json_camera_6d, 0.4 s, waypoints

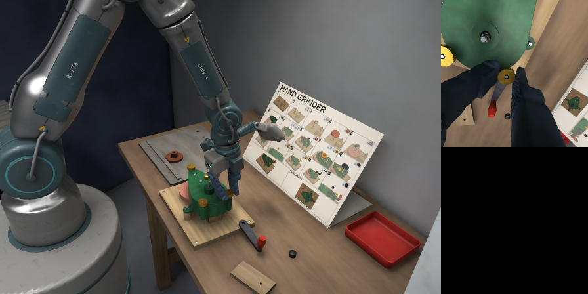R 33 119 1023, 11 79 60, 81 -42 41, 23. Base. Camera 759, 1 -84 -54
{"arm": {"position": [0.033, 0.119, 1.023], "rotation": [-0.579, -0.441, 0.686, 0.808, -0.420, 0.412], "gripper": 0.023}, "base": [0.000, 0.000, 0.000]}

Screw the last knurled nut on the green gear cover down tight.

{"arm": {"position": [0.035, 0.124, 1.017], "rotation": [0.126, -0.533, 0.837, 0.983, -0.045, -0.177], "gripper": 0.009}, "base": [0.000, 0.000, 0.000]}
